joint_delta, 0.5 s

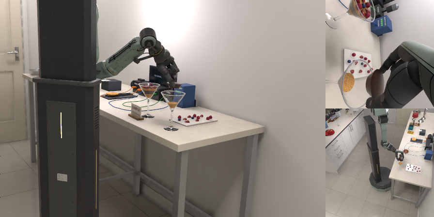R joints 100 -3 131 45 -102 -95, 158 -403 232, 5 -54 -84, 100 7 1, 42, tips 19 14 149, 19 97 150, 8 53 83, -13 50 74. Torso joints 825. Base. Camera -1435 -651 478, 96 18 -23, 19 -98 5

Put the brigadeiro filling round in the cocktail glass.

R498483487494523479496t500502500i500498500m500500501r500500500 B500500500
